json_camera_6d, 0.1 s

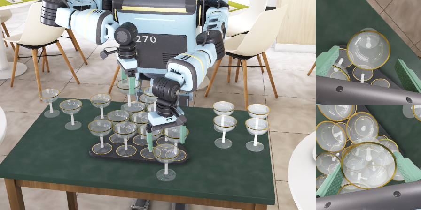R -115 -75 1661, 0 88 47, -34 -44 83, 91. L 29 130 1485, 1 88 48, -94 18 -30, 106. Base. Camera 960, -1 -88 -48
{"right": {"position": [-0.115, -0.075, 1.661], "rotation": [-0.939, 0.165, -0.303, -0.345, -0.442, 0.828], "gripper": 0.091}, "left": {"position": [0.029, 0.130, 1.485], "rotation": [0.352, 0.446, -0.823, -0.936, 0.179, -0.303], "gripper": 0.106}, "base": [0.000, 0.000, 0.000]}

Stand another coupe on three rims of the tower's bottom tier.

{"right": {"position": [-0.112, -0.069, 1.663], "rotation": [-0.939, 0.164, -0.303, -0.344, -0.443, 0.828], "gripper": 0.085}, "left": {"position": [0.029, 0.140, 1.490], "rotation": [0.352, 0.444, -0.824, -0.936, 0.180, -0.303], "gripper": 0.106}, "base": [0.000, 0.000, 0.000]}
